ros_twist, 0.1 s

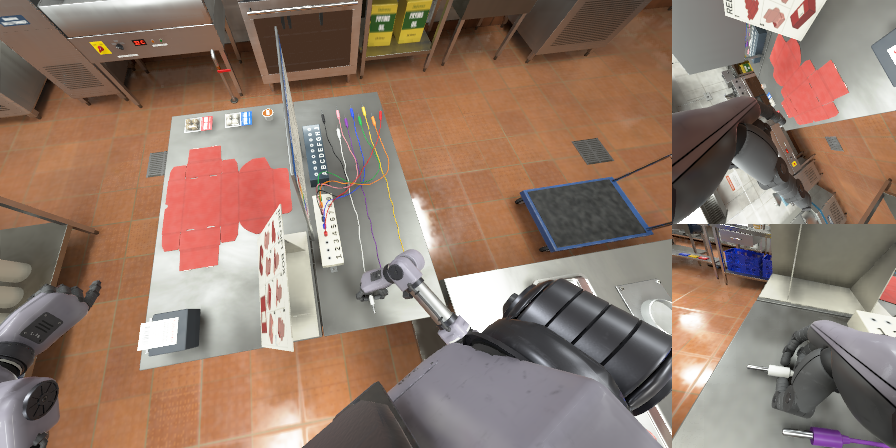R 169 -158 -5, -38 20 -90, 58 81 -6, 8, tips 16 30 108, 22 63 109, 5 43 74, -11 40 66, -27 38 59. L 546 431 353, 77 41 -49, -28 90 33, 71, tips 15 12 123, 26 -104 124, 5 -44 74, -11 -40 66, -27 -37 59. Base. Head -34 69. Camera 206 -32 843, 30 -20 -93, -57 -82 0

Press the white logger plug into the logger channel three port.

right_twist: {linear: {x: 0.003, y: -0.002, z: -0.006}, angular: {x: 0.00, y: 0.00, z: 0.00}}
right_gripper: {position: 0.001}
right_thumb: {thumb_x: 0.001, thumb_y: 0.020, thumb_z: -0.004}
right_index: {index_x: 0.000, index_y: -0.020, index_z: 0.000}
right_middle: {middle_x: 0.000, middle_y: 0.000, middle_z: 0.000}
right_ring: {ring_x: 0.000, ring_y: 0.000, ring_z: 0.000}
right_little: {little_x: 0.000, little_y: 0.000, little_z: 0.000}
left_twist: {linear: {x: 0.000, y: 0.000, z: 0.000}, angular: {x: 0.00, y: 0.00, z: 0.00}}
left_gripper: {position: 0.072}
left_thumb: {thumb_x: 0.000, thumb_y: 0.000, thumb_z: 0.000}
left_index: {index_x: 0.000, index_y: 0.000, index_z: 0.000}
left_middle: {middle_x: 0.000, middle_y: 0.000, middle_z: 0.000}
left_ring: {ring_x: 0.000, ring_y: 0.000, ring_z: 0.000}
left_little: {little_x: 0.000, little_y: 0.000, little_z: 0.000}
cmd_vel: {linear: {x: 0.000, y: 0.000}, angular: {z: 0.00}}
head: {pan: 0.00, tilt: 0.00}
